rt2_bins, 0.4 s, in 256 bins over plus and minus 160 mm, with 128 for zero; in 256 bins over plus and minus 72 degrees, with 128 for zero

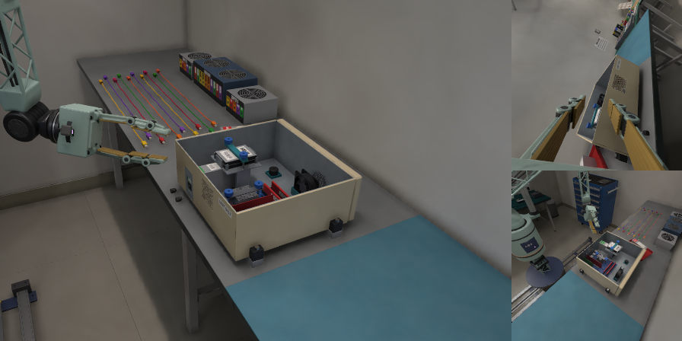R 564 395 988, 80 -59 -10, -25 -18 -95, 59. Base. Camera 282 -554 1512, 44 73 -52, 87 -49 5

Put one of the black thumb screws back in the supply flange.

0 121 128 105 71 152 152 165 128 128 128
